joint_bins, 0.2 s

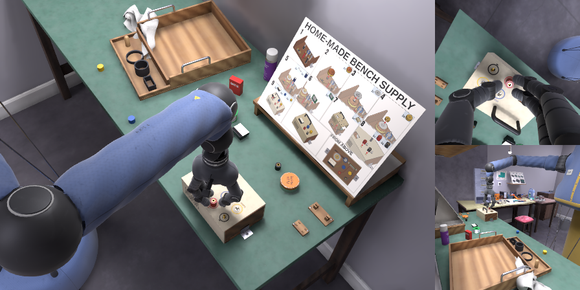R joints 101 54 -115 103 -73 2 -10, 732 -405 114, -1 -1 -100, -85 53 0, 19, tips 0 -22 177, 15 19 178, -15 20 178. Torso joints 750. Base. Camera 608 -993 1159, 13 58 -80, 98 -22 0

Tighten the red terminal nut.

130 127 124 128 131 129 55 31 128 128 128 128 128 128 128 128 128 130 128 128 128
